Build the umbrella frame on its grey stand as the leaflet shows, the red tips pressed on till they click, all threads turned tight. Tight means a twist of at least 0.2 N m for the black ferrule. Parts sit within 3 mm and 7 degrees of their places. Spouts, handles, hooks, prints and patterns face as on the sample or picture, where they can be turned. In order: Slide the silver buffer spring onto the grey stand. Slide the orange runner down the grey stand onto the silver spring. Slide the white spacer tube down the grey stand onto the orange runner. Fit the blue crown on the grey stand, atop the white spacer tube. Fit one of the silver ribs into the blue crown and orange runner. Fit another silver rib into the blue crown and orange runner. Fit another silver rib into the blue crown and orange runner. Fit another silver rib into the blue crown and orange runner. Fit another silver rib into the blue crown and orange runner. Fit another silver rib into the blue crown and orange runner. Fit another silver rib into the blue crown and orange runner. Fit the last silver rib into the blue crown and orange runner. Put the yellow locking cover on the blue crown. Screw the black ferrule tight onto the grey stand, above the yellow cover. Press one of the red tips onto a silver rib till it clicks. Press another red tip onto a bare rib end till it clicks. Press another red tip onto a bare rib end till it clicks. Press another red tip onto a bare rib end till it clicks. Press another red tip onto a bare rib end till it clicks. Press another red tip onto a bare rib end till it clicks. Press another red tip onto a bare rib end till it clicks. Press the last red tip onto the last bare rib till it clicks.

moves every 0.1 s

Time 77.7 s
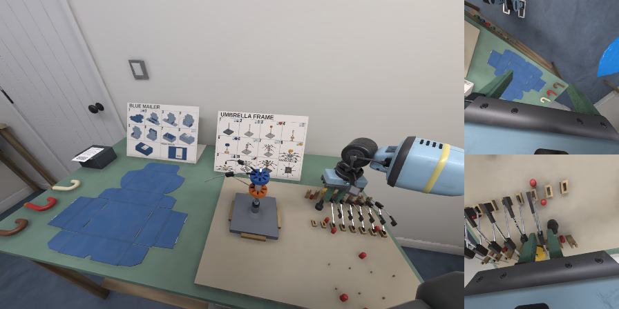C536 R591618339500600500401500517022e632547277 L371517269500600501402500479110e376492198 E488536

hold
R500500500500500500500
hold
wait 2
R500489500
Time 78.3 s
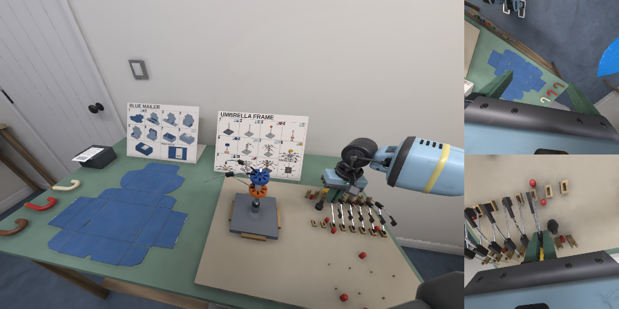C536 R591618339500600500401500517008e632547277 L371517269500600501402500479110e376492198 E488536

R500478500
R500478500
R500486499
R500493500
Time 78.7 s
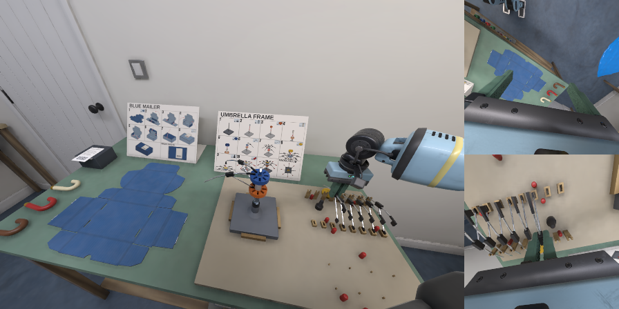C536 R591610339500600500401500517008e632545276 L371517269500600501402500479110e376492198 E488536

hold
R500500500
hold
R499499499500502500500
R492494492500511500500
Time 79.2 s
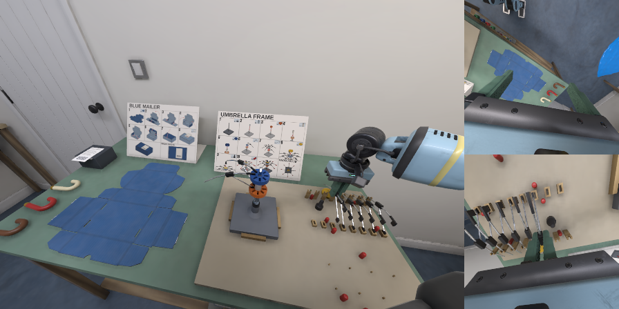C536 R591609339500600500402500518008e632545276 L371517269500600501402500479110e376492198 E488536

R484488484500523500500
R478483477500533500500
R473479472500540500500e501493498
R472478470499543500500e500491499
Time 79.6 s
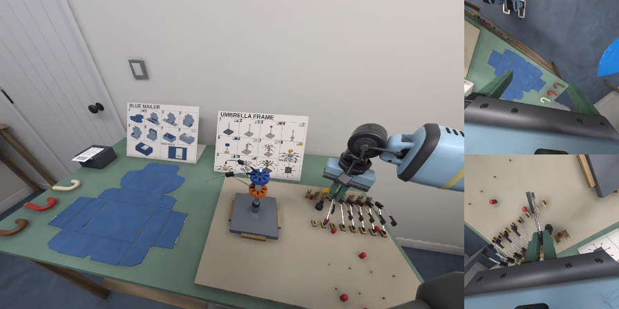C536 R581602330500600501420500561008e633543274 L371517269500600501402500479110e376492198 E488536

R472479471499543500500
R472479472499542500500
R472480472499541500500
R472480474500541500500
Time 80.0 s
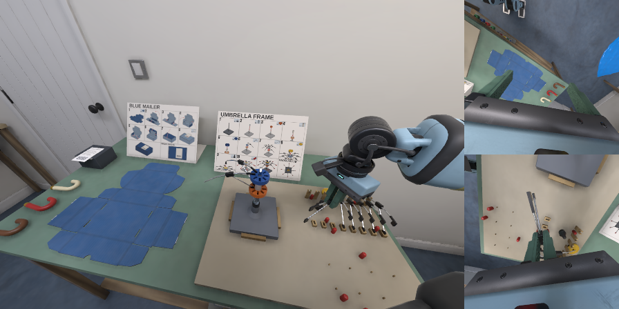C536 R568593317500600500472500596008e632540275 L371517269500600501402500479110e376492198 E488536

R472481476500541500500
R470483478499542500500e487487516
R468484481499543500500e483483518 Le500500499
R466486486500543500500e478481521
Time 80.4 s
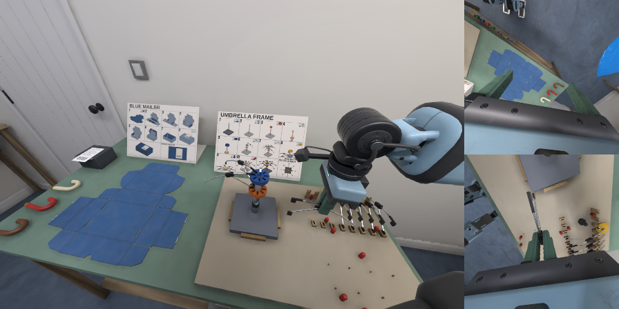C536 R555585308500600500534500594008e627535282 L371518269500600501402500479110e376492198 E488536

R465488489500543500500
R464489493500544500500
R463492496500544500500
R460494501500544500500e465482523
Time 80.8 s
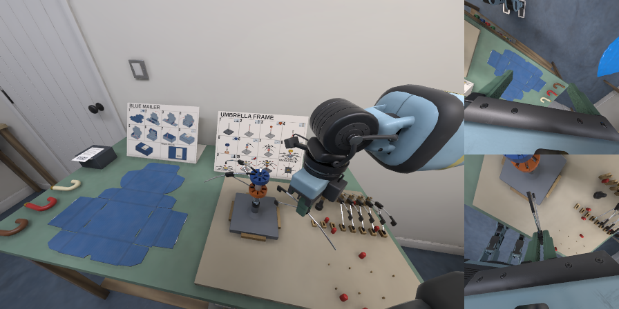C536 R539580305500600500585500553008e614528292 L371517269500600501402500479110e376492198 E488536

R459495505500543500500e462481521
R458497508500543500500e461483519
R457499511500543500500e458487518
R456500513500543500500e458487515
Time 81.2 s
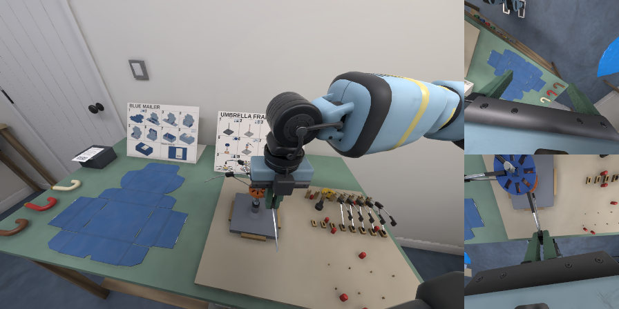C536 R520579308500600500600500491008e596520301 L371517269500600501402500479110e376492198 E488536

R456500513500543500500
R456500513501543500500
R457500514501542500500
R473501516500534500500
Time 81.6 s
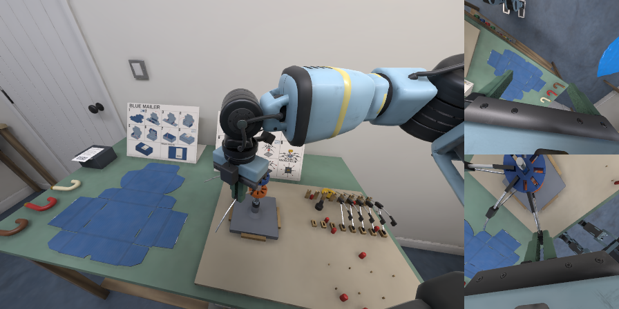C536 R503579313500600500579500439008e577516306 L371517269499600501402500479110e376492198 E488536

R493502518500523500500
R506503516500512501500
R511502512
R509501507
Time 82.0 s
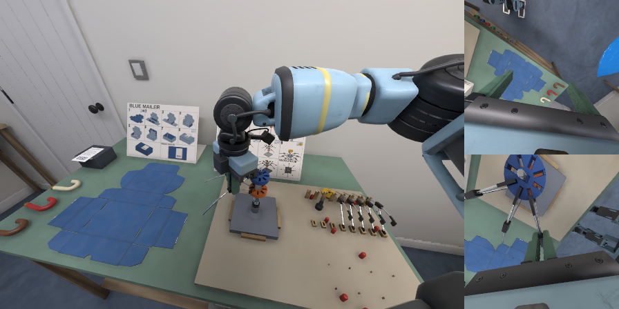C536 R500580320499600499557500418008e576517306 L371517269500600501402500479110e376492198 E488536

R505501503501500499500
hold
hold
hold
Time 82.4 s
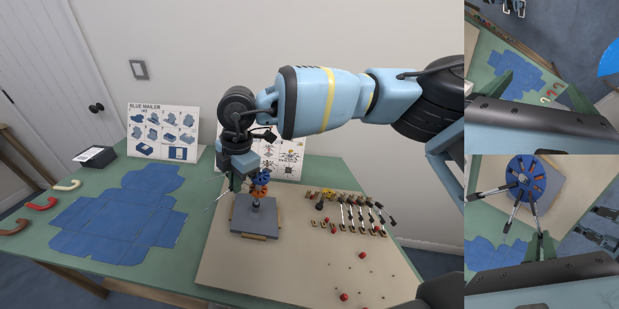C536 R501579321499600499557500418008e577517306 L371518269500600501402500479110e377492198 E488536

hold
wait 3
R497503498
R492504495
R490502493
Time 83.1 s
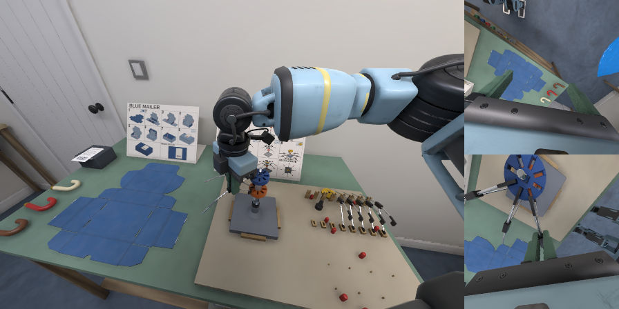C536 R500580320500600500557500418008e574516306 L371517269500600501402500479110e376492198 E488536

R492501493
R496500496
hold
hold
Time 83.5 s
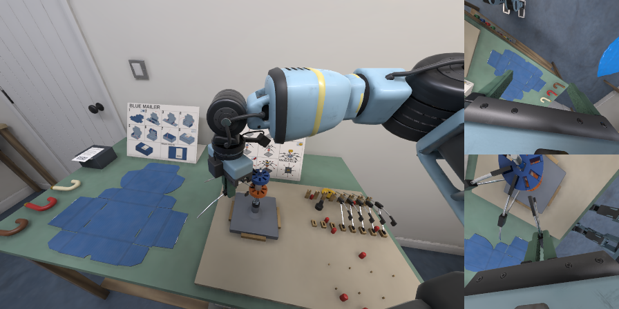C536 R497580318500600500557500418008e573516307 L371517269500600501402500479110e376492198 E488536

hold
R506501504497499504500
R511501509494497507500
R512501509494497506500
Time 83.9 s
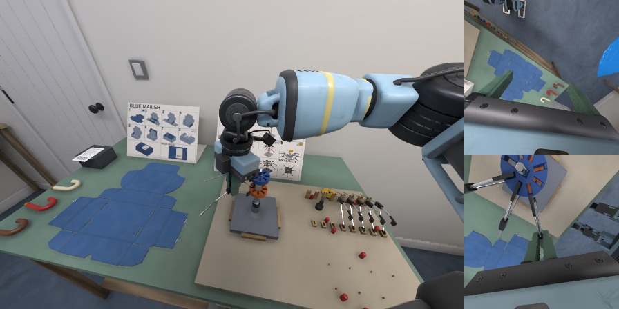C536 R500580320492600494559499420008e578519307 L371518269500600501402500479110e376492198 E488536

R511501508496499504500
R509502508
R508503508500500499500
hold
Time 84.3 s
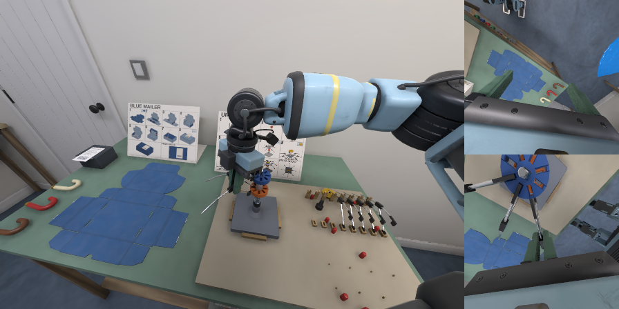C536 R501580321489599490560499420008e581521307 L371518269500600501402500479110e377492198 E488536

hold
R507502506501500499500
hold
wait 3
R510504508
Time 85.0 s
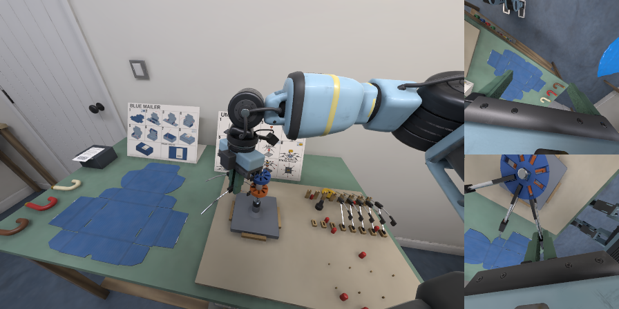C536 R501580321489599490560499420008e582521307 L371518269500600501402500479110e377492198 E488536

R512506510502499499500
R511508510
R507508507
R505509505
